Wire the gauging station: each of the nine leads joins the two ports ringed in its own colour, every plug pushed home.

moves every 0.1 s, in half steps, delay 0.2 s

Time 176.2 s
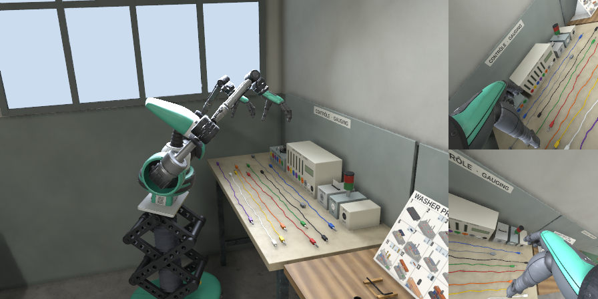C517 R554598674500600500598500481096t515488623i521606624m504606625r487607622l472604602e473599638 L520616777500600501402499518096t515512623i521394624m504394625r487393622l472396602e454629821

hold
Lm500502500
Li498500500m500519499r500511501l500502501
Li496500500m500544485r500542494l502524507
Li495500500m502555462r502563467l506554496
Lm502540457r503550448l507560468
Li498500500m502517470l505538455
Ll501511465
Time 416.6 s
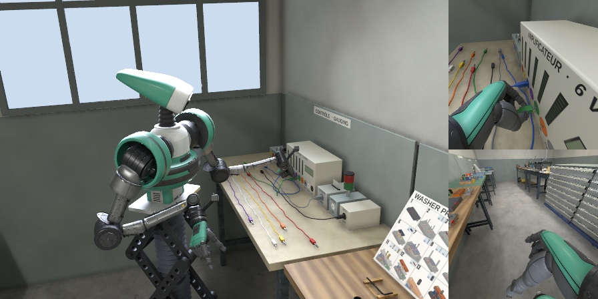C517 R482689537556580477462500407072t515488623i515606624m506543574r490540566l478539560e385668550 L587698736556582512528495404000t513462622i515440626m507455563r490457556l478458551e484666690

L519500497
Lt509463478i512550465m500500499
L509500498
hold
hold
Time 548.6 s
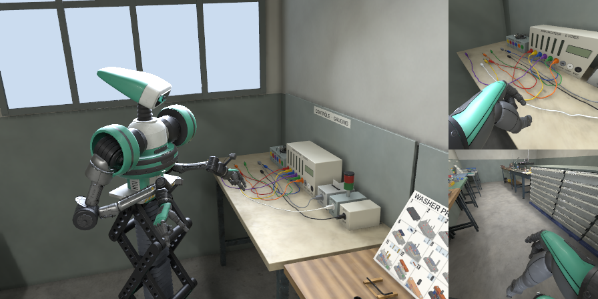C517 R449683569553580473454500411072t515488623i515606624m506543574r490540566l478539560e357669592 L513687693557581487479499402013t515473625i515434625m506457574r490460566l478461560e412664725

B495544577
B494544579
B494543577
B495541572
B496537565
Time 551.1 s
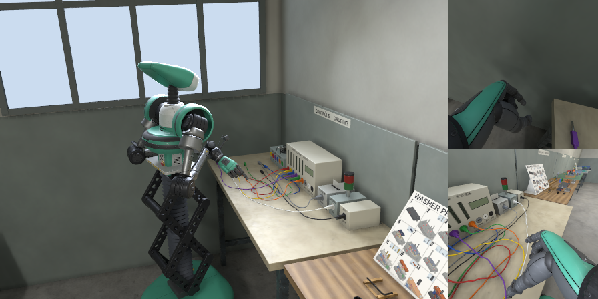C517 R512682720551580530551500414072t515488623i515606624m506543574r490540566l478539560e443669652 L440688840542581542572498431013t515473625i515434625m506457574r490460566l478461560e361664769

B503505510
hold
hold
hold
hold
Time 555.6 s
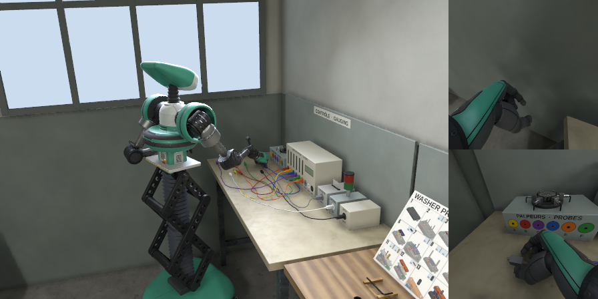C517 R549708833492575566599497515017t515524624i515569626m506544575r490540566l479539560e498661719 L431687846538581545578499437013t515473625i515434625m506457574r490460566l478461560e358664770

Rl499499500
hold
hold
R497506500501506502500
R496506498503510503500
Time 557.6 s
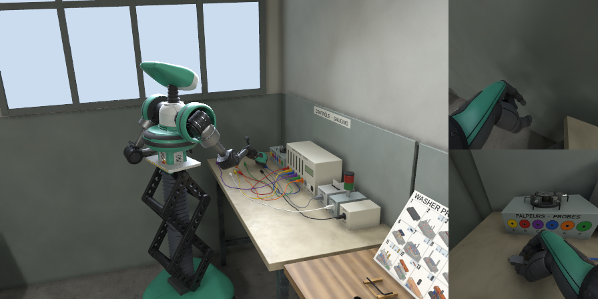C517 R549708833495575566599496511006t515531624i516559625m506544573r490540565l479539558e496661720 L431687846538581545578499437013t515473625i515434625m506457574r490460566l478461560e358664770

Rt502519494i503483494m500500497r500500497
Ri503482493m500500497r500500497l500501498
Rm500500497r500500497l500501498
hold
Rm500500497r500501497l500501498
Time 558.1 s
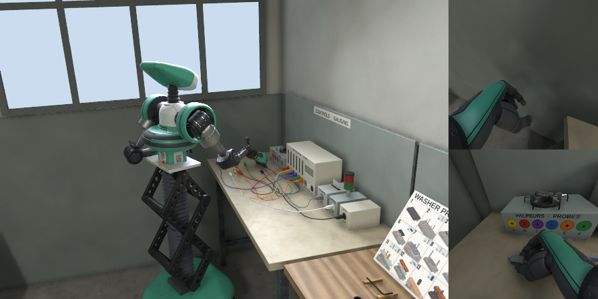C517 R549708833495575566599497511005t515532624i516559625m506544568r490540560l479540554e496661720 L431687846538581545578499437013t515473625i515434625m506457574r490460566l478461560e358664770

R496502498
R489498496500500500500m500500497l500501498
R480496496
R474496494t502515495i503485494m500500497r499501499
R472498492t501510497i502490497m500501498l500500499
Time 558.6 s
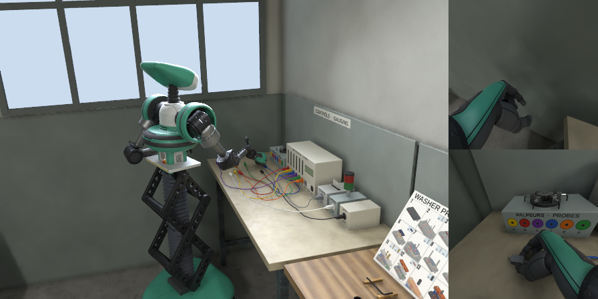C517 R547708833495575566599497511005t515532624i516559625m506544565r491541557l479542551e495663719 L431687847538581545578499437013t515473625i515434625m506457574r490460566l478461560e358664770

R475502493t500508498i501492498r499501499
R483502496t501508498r500502499
hold
hold
hold
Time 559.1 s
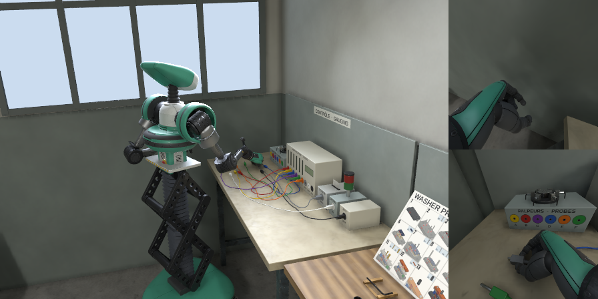C517 R542708832496575566599497511006t515532624i515560626m506545563r490543556l478542550e493665716 L431687847538581545578499437013t515473625i515434625m506457574r490460566l478461560e358664770

Rt501504499i501496499
Rt500499500i500501500
hold
Rt500498500i500502500
Rt500498500i499502500
Rt500497500i499503500
Rt500497500i499505500m500500503r500500503l500500503
Rm500498507r500498506l500499503
Rm500497506r500499504l501498506
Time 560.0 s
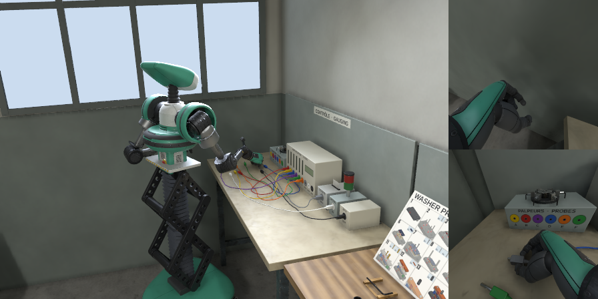C517 R542708832495575566599497511012t515528624i515564626m506545563r490543556l478542550e493665716 L431687847538581545578499437013t515473625i515434625m506457574r490460566l478461560e358664770

Rm500499506r500498505l500499503
Rm500501504r500499505l501498503
Rm500501504r500498503l500499503
Rr500500502
Rr500500501
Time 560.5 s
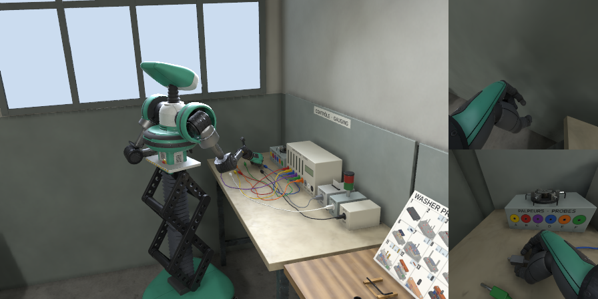C517 R542708832495575566599497511014t515526624i515568626m507543571r490541563l478540556e493665716 L431687847538581545578499437013t515473625i515434625m506457574r490460566l478461560e358664770

Rm500500501r500500501l500500501
R502502499505498503500t500499500i500500499
R502506496512498505500
R503508495512498505500
Ri500501500
hold
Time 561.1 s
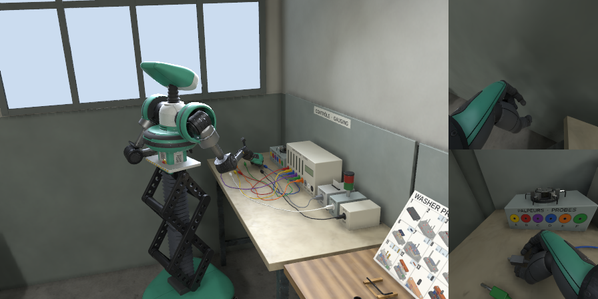C517 R542709831493571570599498512015t515525624i515567625m507544574r490540566l478539559e493666715 L431687847538581545578499437013t515473625i515434625m506457574r490460566l478461560e358664770

hold
Rt500503500i500498500
Rt500505500i500496500
hold
Rt500504500i500496500
Rt500504500i500496500
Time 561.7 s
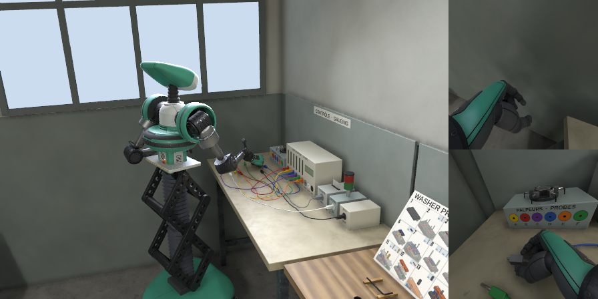C517 R542709831492570571599499512010t515529624i515565625m507544574r490540566l478539559e493666714 L431687847538581545578499437013t515473625i515434625m506457574r490460566l478461560e358664770

Rt500504500i500496500
Rt500502500i501495500
Rt501506498i501494498
Rt501514496i502486496m500500497r500500498l501501498
Rt502522492i503480492r500500497
Rm500500497r500500497l501501497
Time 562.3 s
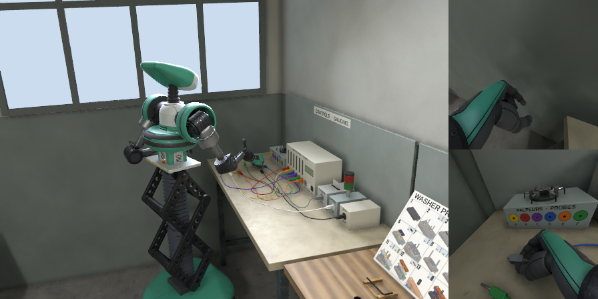C517 R542709831492570571599499512005t515532624i516561625m507544574r490540566l478539559e493666714 L431687846538581545578499437013t515473625i515434625m506457574r490460566l478461560e358664770

Rm500500497r500500497
Rm500500497r500500497l500500498
Rm500500497r500500497l500500498
hold
R500494500t502520493m500500497r500501497l500501498
R500480500e512496495
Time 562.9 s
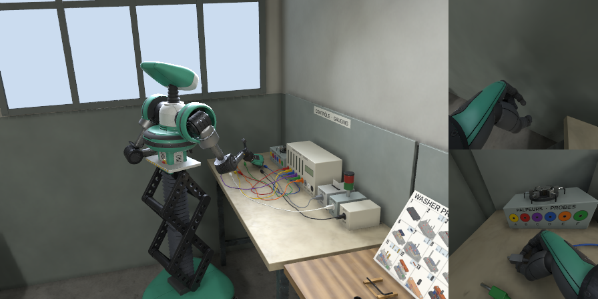C517 R542709831492570571599499512004t515533624i515560625m507544568r490540560l479540554e493666714 L431687847538581545578499437013t515473625i515434625m506457574r490460566l478461560e358664770

R500462500500500503500m500500497r500501498l500501498
R500440494502504506500
R505430485506508510500m500501498r499501498l500501498
R511444461513514518500e513506460
R517466437515520524500e508512442
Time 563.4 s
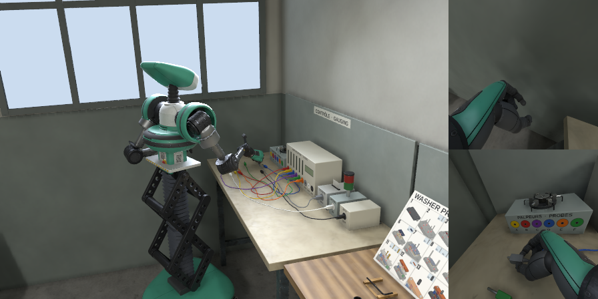C517 R542698830492568572600502509004t515533624i515560625m507544564r490541557l478541552e495666712 L431687847538581545577499437013t515473625i515434625m506457574r490460566l478461560e358664770

R521484424516522528500r500502499
R523492422516522528500
R523496422518522527500
R521496424517522525500
R520498422517522525500
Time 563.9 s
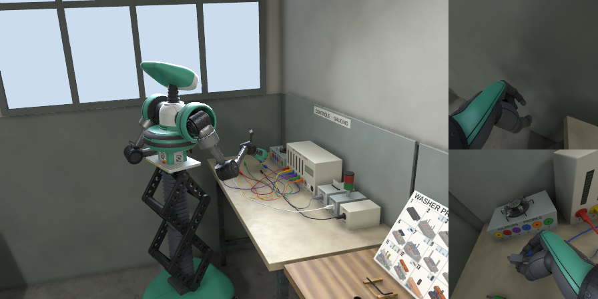C517 R547692812492555583596525492004t515533624i515560625m507545563r490543555l478542551e493670696 L431687846538581545577499437013t515473625i515434625m506457574r490460566l478461560e358664770

R523498422517520525500e486506441
R523498422516520528500e486502441
R523496422516522528500e483502446
R520496422518522527500e477502449
R520498422517522525500e477500449
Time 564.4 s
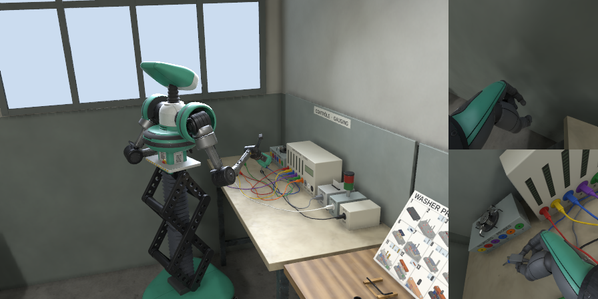C517 R553691792498540591585549480004t515533624i515560625m507545563r490543555l478542551e488672682 L431687846538581545577499437013t515473625i515434625m506457574r490460566l478461560e358664770

R520496422517522525500
R521496424515522527500
R521498424516522528500
R521498424518522527500
R520496425517522525500
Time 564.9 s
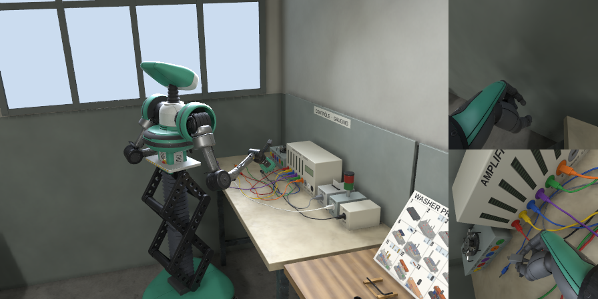C517 R559690772509527596565571474004t515533624i515560625m507545563r490543555l478542551e482671670 L431687846538581545577499437013t515473625i515434625m506457574r490460566l478461560e358664770

R520496425517522525500e482490460
R520496422518522527500
R520496422518522527500
R520496425515520527500
R520496425515520527500
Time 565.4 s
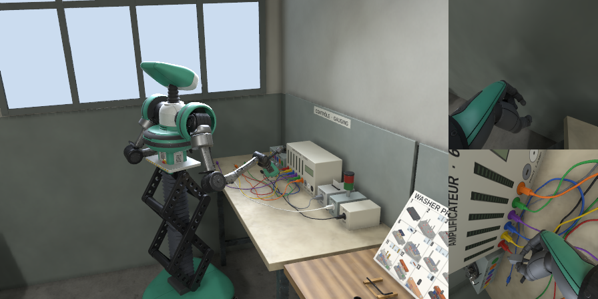C517 R564688752524515596541588476004t515533624i515560625m507545563r490543555l478542551e476669660 L431687846538581545577499437013t515473625i515434625m506457574r490460566l478461560e358664770

R521496424517522525500
R521496424518522527500
R520496425518522527500
R521496426515522527500
R524500427515522527500
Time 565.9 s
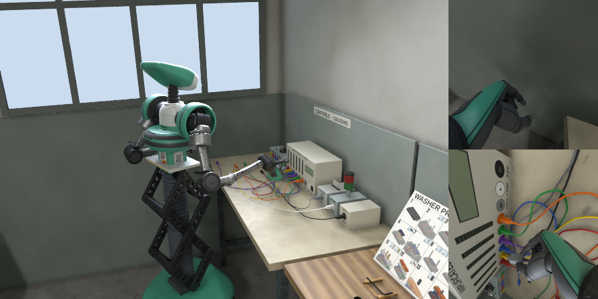C517 R570687732539509592515598484004t515533624i515560625m507545563r490543555l478542551e471667655 L431687846538581545577499437013t515473625i515434625m506457574r490460566l478461560e358664770

R531508431517522525500
R540526442515520524500e516498500
R547542457511516519500
R548548477506510510500
R542548493
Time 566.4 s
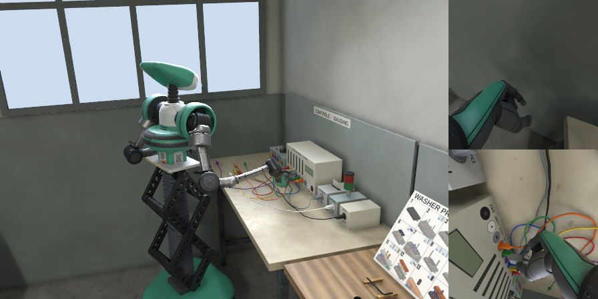C517 R579692715553507584491600497004t515533624i515560625m507545563r490543555l478542551e473667655 L431687846538581545577499437013t515473625i515434625m506457574r490460566l478461560e358664770

R530538504
R520526504
R510512502
hold
hold
